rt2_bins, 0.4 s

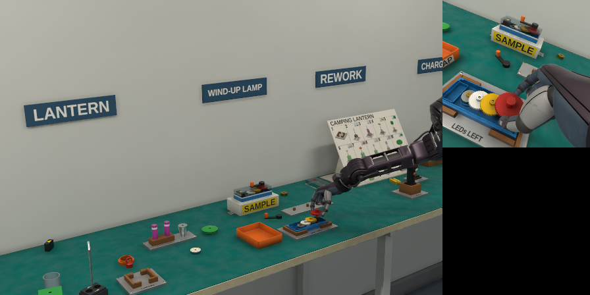R 351 -512 57, 37 21 -91, 50 -86 0, 25, tips 14 14 104, 13 63 105, 5 38 52, -8 36 47, -18 35 42. Base. Camera 710 1189 737, -2 -97 -25, -100 3 -3

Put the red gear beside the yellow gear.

0 128 128 125 128 128 128 225 128 128 128 128 128 128 128 128 128 128 128 128 128 128 128 128 128 128
